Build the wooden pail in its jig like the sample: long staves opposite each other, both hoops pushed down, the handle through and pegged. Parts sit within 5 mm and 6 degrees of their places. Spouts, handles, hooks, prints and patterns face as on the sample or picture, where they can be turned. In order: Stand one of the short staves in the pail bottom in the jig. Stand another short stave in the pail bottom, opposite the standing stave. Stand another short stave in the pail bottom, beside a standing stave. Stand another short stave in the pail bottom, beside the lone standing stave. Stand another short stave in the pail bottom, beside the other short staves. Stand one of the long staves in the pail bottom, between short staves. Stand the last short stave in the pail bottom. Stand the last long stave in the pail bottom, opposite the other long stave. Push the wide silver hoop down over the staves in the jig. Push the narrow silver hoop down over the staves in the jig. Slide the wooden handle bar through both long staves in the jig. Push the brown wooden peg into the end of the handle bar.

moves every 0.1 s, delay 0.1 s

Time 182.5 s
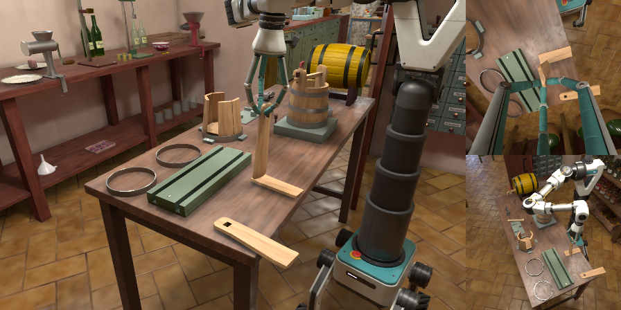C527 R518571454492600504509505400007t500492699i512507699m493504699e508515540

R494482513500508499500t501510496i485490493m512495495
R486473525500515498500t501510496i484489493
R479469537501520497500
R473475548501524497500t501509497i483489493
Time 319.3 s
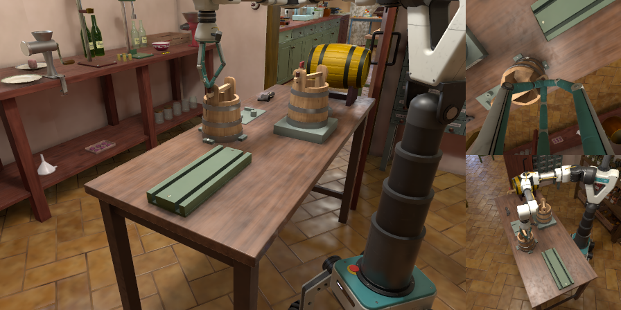C527 R478575533499600500400499501000t500497699i504503699m496503699e554504584

R501499499i454472468
R501497499
R501493499
R502487499
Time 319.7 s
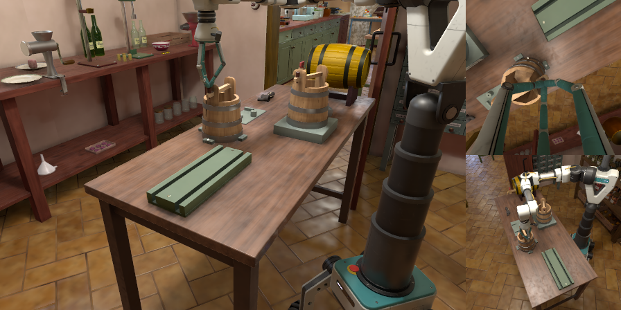C527 R478575533500600500400500501000t500498698i503504699m496503699e554504584

R504476497
R509466495t500536480i455472468m545473468
R517458489t500517490i473483483m527483483
R525456485t500479500i511505498m489506498
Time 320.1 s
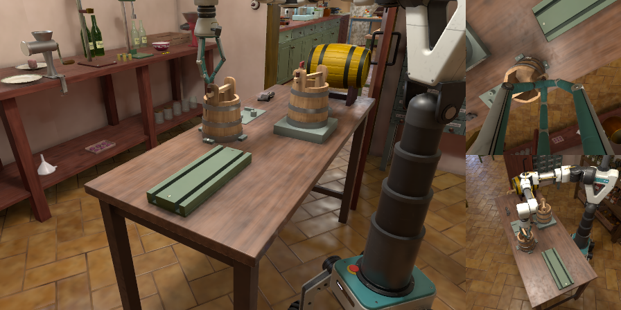C527 R479568532500600500400500501000t500498698i503504699m496504699e555502585

R528460484t500453502i539522501m462522501
R525468485i541525503m459525503
R517480490t500474500i528517501
R509489494i509505499m491505499
